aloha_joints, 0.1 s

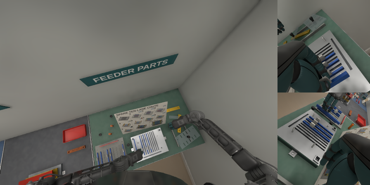R joints -12 54 -29 98 -97 66 75, 251 -297 142, 0 0 -100, -38 93 0, 42, tips 15 19 124, 21 75 125, 4 76 125, -12 76 122. L joints -17 37 -74 106 -19 -30 15, 34 9 100, 2 -1 -100, -30 95 -1, 1, tips 16 -41 122, 21 -56 125, 5 -57 124, -13 -53 122. Torso joints 735. Base. Head 0 69. Camera 216 0 993, 36 0 -93, 0 -100 0
[-0.303, 0.649, -1.290, 1.855, -0.331, -0.520, 0.268, 0.01, 0.016, -0.041, 0.122, 0.021, -0.056, 0.125, 0.005, -0.057, 0.124, -0.013, -0.053, 0.122, -0.202, 0.936, -0.498, 1.708, -1.684, 1.146, 1.315, 0.44, 0.015, 0.019, 0.124, 0.021, 0.075, 0.125, 0.004, 0.076, 0.125, -0.012, 0.076, 0.122, 0.735, 0.000, 0.000, 0.000, 0.000, 1.201]

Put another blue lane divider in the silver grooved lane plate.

[-0.246, 0.520, -1.313, 1.786, -0.289, -0.560, 0.230, 0.00, 0.016, -0.052, 0.118, 0.020, -0.048, 0.122, 0.005, -0.054, 0.123, -0.013, -0.054, 0.122, -0.201, 0.936, -0.498, 1.707, -1.683, 1.147, 1.314, 0.44, 0.015, 0.018, 0.124, 0.021, 0.075, 0.125, 0.004, 0.076, 0.125, -0.012, 0.076, 0.122, 0.735, 0.000, 0.000, 0.000, 0.002, 1.198]
